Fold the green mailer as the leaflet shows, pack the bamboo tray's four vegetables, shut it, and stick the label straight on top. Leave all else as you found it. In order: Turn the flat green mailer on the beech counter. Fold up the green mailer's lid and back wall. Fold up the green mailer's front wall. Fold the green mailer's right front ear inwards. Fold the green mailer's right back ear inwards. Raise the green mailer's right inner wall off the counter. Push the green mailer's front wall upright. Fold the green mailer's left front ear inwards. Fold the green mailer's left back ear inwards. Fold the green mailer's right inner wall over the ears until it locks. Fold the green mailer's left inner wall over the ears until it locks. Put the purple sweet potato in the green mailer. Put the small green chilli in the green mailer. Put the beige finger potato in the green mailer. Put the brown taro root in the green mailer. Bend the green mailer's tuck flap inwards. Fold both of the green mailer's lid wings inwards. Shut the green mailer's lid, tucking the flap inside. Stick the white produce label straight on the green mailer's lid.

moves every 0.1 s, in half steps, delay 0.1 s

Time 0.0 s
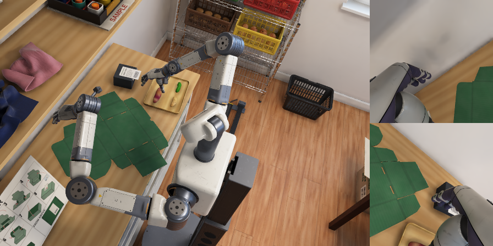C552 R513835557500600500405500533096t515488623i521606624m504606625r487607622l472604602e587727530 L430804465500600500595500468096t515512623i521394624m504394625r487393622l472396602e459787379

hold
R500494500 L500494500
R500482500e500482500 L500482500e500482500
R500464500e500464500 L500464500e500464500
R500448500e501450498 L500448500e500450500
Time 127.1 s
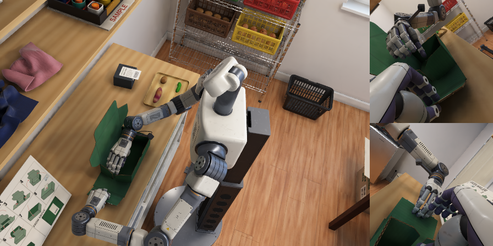C552 R482857440484583446476444421060t515510624i521584625m504584625r488585622l472587609e552846540 L472870410513590542472544415002t515464623i521447625m503446625r487449622l472449609e532824352

R498572493498500501500 L500504500t500486495i500505498m501506498r502506497
R504562516
R510544534
R514524549
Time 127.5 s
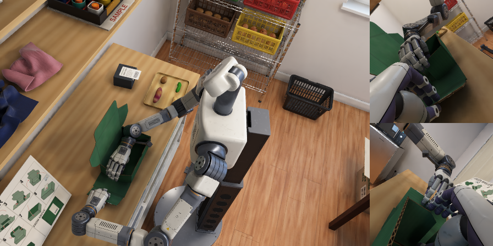C552 R483869441483582445476443422060t515510624i521584625m504584625r488585622l472587609e556847540 L472870410513590542472544415002t515464623i521447625m504446626r488449622l472449609e532824351

R518514557
R518508555
R516512550 L502504501496500499500
R510518534i501499500l500499501 L505492514487500503500
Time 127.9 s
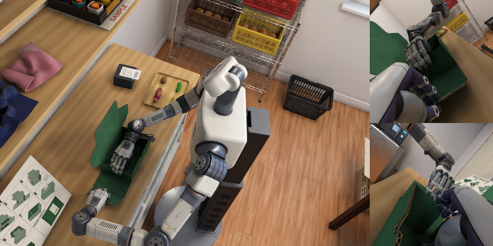C552 R486871452483582445476443422060t515510624i520585625m504584625r488585622l472588609e561846548 L472870410512590542472544414002t515464623i521447625m504446626r488449622l472449609e532824351

R505524518 L509476527474500505500
R502524507t500497500l501498501 L512464539467498508500
R501520502t500493500 L513460543466498510500
Rt500490501i500499500 L513458543468498510500
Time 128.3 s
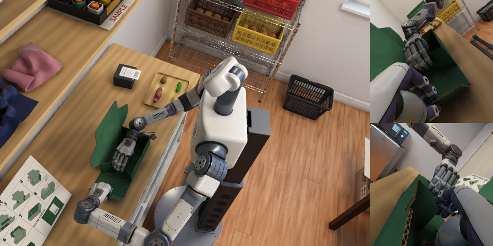C552 R487872455483582445476443422051t515518624i521585625m504584625r488585622l473587609e563846549 L474864415508597525471526408000t514463623i521448624m504448625r488450621l472449609e532820348

Rt500487501 L512458540468500510500t501487496l500501500
Rt500485501l499499500 L510458538473500507500
Rt500483500i500499500 L510456538478500506500
Rt500482500 L512458539484498506500r501506497
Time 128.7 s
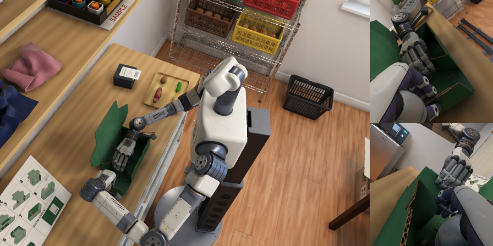C552 R486872455483582445476443422051t515518624i521584625m504584625r488585622l473587609e562846549 L476856422502600506470506405000t514463623i521449624m504449625r488449622l472449609e528817349

Rt500480500 L512458540486498505500m500503498l501501500
Rt500479500 L513464543488500505500t502487496
Rt499477500l499500499 L513468545489500503500
Rt499476499 L514474547489500503500l501502499
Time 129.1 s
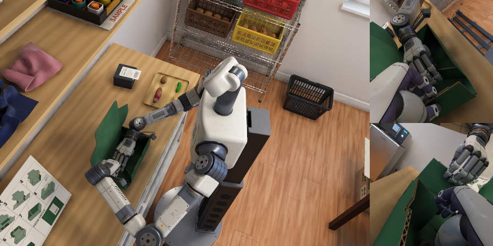C552 R486872454483582445476443422053t515516624i521584625m504584625r488585622l473586609e562846549 L478849430499600497470496405000t514463623i521449624m504449625r488449622l472449610e522816352

Rt499475499 L515478552491498502500m500502499
Rt499474498l500499500 L515482552493498502500
Rt500474498l500498501 L515486552493498502500
Rt500473497 L509492536t503486495i500502499
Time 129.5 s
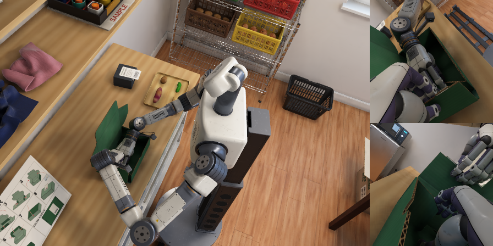C552 R486872454483582445476443422055t515514624i521584625m504584625r488585622l473586609e562846549 L481845439497599490470490405000t514463624i521449624m504449625r488449622l472448610e517816358

Rt500488500i500498500m500499500r500494500l500495500 L504498518
Rt500499500i500495500m500498500l500499500
Rt500508500i500492500m500496500l500499500
Rt500507499l500498500
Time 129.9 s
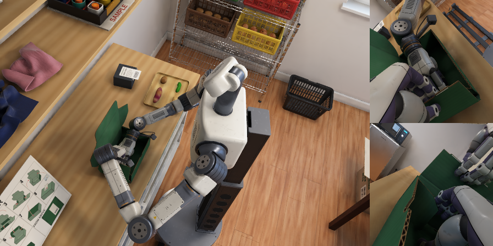C552 R487873455483582446476443421046t515520624i521580625m504582625r488579622l473584609e562846550 L482845442497599489470489405000t514463624i521449624m504449625r488449622l472447610e516816360

Ri500493500m500495500r500498500l500498500 Li499502500l501504498
Ri500494499m500493499r500492500
Rt500498501r500491500l499499500 Lm501501500
Rt500497501i500497500m500495500r500492500
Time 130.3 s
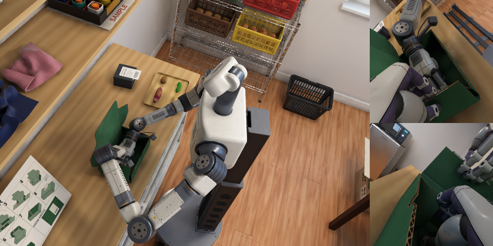C552 R487874454483582445476443421033t515526623i521573625m504575625r488573622l473582609e563846549 L482845441497599489470489405000t515463624i520449625m504449625r488449622l472448609e516816360

R500500500t500496501
Rr500497500l500498500
Rt500498501i500498500m500498500r500497500
Ri500498500 L500500500
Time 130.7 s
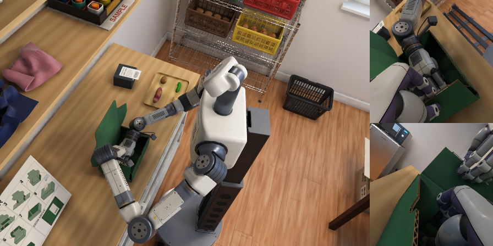C552 R487873455483582445476443422033t515524623i521571625m504572625r488568622l473580609e563846549 L482845441497599490470489405000t515463623i520449625m505449625r488450621l472448609e516816360

Rm500498500l500498500
R500500500t500500501i500498500m500498500r499498500
Ri500498500
Rt500501500i500498500m500498500r500498500l499498500 Lt502488496i500503498
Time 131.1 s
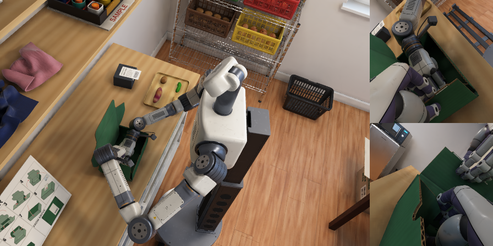C552 R487873455483582445476443422029t515525624i521569625m504570625r487565622l473579609e563846549 L482845441497599490470489405000t515462623i520448625m505449625r488450621l472450608e516816360

Rt500502500i500497500m500498500r500498500 L500500500t502487496i500505498m500503499
Rm500498500 Lt502489496r500504498
Rt500498500i500501500m500501500r500502500l500501501 Lt501495499i500503500m500501500r500502499l500499500
Rt500490501i500510501m500510501r500512500l500505501 L498498501t500501500i499500500m500499500r500499500
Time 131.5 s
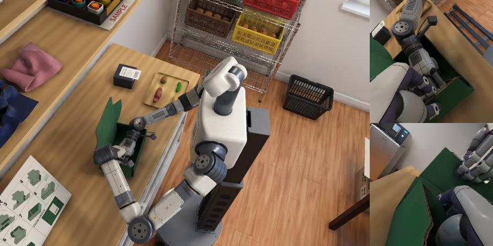C552 R487873455483582445476443422026t515527624i521567625m504568625r487564622l472578609e563846549 L482845441497599490471490405000t516462623i521447625m505449626r488451621l473451608e516816359

Rt500483500i500518500m500516500r500518500l500510501 Lt500503500i500498500m500497500r500497500l499497500
Rt500482500i500517500m500516500l500507500 Lt500504499i500495499m500495499r500495500l499495500
Rt500481500r500513499 L497482489509500496500t499514500i500484500m500484500r500482501l499482501
Rt501481500m500504500l500503499 L491458473525500492500t499529500i500477500m500479500r500472501l499472502
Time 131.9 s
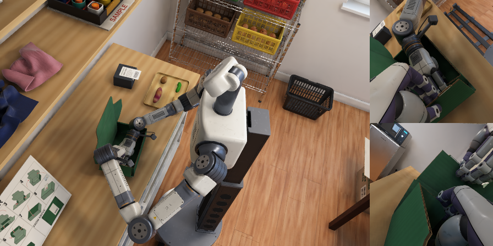C552 R487872455483582445476443422052t515519624i521585626m504585625r487582622l473585610e563846549 L482844441498600492471491405012t516468623i521441625m505442625r488444621l472444608e516816359

Rt501480500l500504499 L480458445536500489500t499530499i500477500m500476500r500476501l500473501
Rt501479499 L470478417545500487500t500515500r500486500l501485500
Rt501478499 L465506398546500483500t500501500r500493499l501492499
Rt500478499 L462522388548500484500t500495501
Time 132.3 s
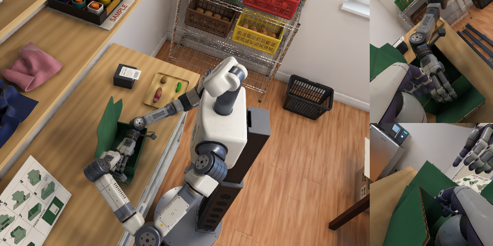C552 R487872454483582445476442422058t516513624i521586625m504586625r487587621l473589609e562846549 L478838428506598519471520406059t515493624i521419625m505419625r488420622l472418610e526815349

R500498500t500478499 L460534386546500483500
R498476499t500478498 L460538386545500485500r500499500
R498454501t499480498 L465550399543500487500
R499436504500500500500t499505500i500497500m500498500 L473568416539500488500
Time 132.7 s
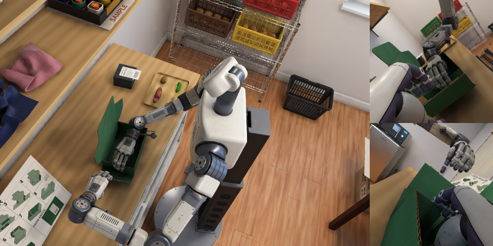C552 R486867454483582446476443421078t516494623i521586625m504586625r487587621l473589609e561845551 L471845407514586549475551418056t515489624i521418625m505418625r488417621l472415609e532818346

R508438525511500497500t500528501i500491500m500495500 L482584445534502488500
R516450554525500490500t500507501i500501500m500501500 L490594468530502489500
R524470579539500488500t500502500i500503500m500502500 L496572491521502491500
R526484588543500485500t500495500 L499538502
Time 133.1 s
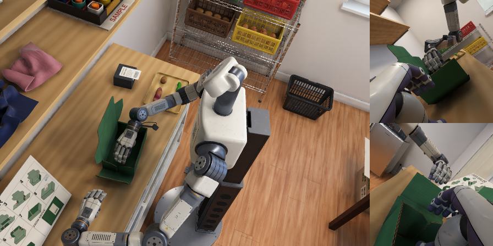C552 R489858463487590458473456414063t515507624i521585626m504586625r487587621l473589609e558839560 L469860399520572566479569431056t515489624i521418625m505418625r488417621l472415609e528824355

R526510580545500485500
R521538561545500485500
R514564539543500487500
R507576527539500488500
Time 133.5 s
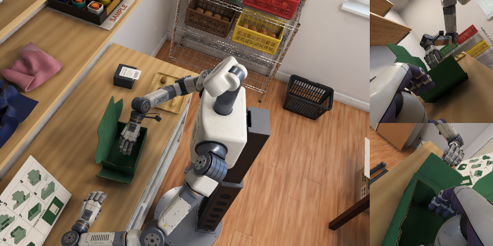C552 R494864478496599487470486405064t515507624i521586626m504586625r487587621l473589609e555833566 L469861400521572566479569431056t515489624i521418625m505418625r488417621l472415609e527824356

R504568516527500491500 L500500500500500500500
R502552509514498493500 L500500500
R501538502505500497500
R502532501502500501500
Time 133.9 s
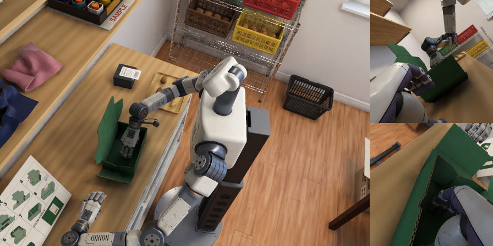C552 R494875480501600500470500404064t515507624i521586626m504586625r487587621l473589609e553834564 L469861400521572566479569431056t515489624i521418625m505418625r488417621l472415609e527824356

R502524499
hold
hold
Rt500501500
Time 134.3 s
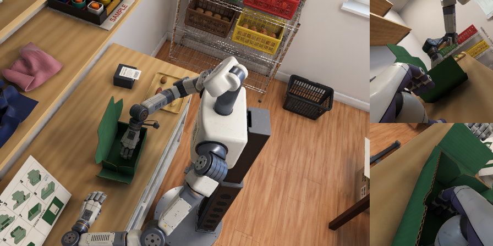C552 R494876480499600500470500405064t515506624i521585625m504585625r487587621l473589609e554835564 L469861400521572566479569431056t515489624i521418625m505418625r488417621l472415609e527824356

Ri500502500
Rt500502500m500502501 L504502509500498500500
Ri501502500 L519506538502494501500
L536512568504492499500e553528487
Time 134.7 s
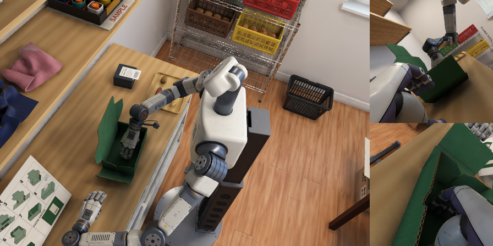C552 R494876480499600500470500405064t515506624i521585625m504585625r487587621l473589609e554835564 L470862402519572567480569431056t515489624i521418625m505418625r488417621l472415609e529825356

Ri501503500m500503501 L546514585507490498500
Rt500503500 L546514589507488498500
L545514589507486498500
Ri500502500 L539514585509488498500
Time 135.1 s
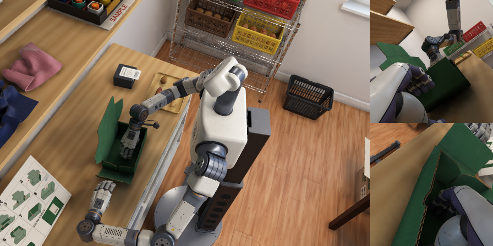C552 R494876480499600500470500405064t515506624i521586625m504586625r487587621l473589609e554835564 L479864420515569571486572432056t515489624i521418625m505418625r488417621l472415609e541832355

Rm500503501 L529514578513494497500m499499500
Rt500503500 L520510574518498496500
Rm500504501 L512500570516498496500e506524531
L511490565511498497500e504516524
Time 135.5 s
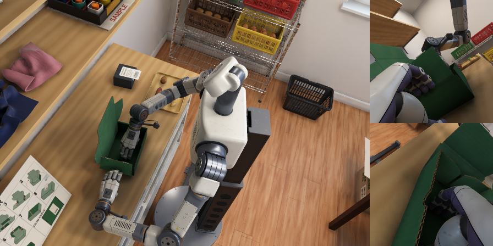C552 R494876480499600500470499405064t515506624i521586625m504586625r487587621l473589609e554835564 L483865435514562578489579439056t515489624i521418625m504418625r488417621l472415609e545838361

L511480561504500499500
Rt500504500 L509474560498500501500i501500501
L509472558487500503500
Rt500504500 L510478556474500505500m500498501
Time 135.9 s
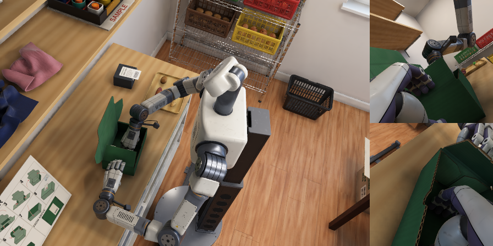C552 R494876480499600500470500405064t515507624i521586625m504586625r487587621l473589609e554835564 L485860446514562577489578438055t515489624i521418626m504419624r488417621l472415609e545839363

Rt500504501 L509488550463500507500m501498501
L505494543454500508500i499500500m501499501
Rm500504502 L503502534452500510500
L500506523456500509500
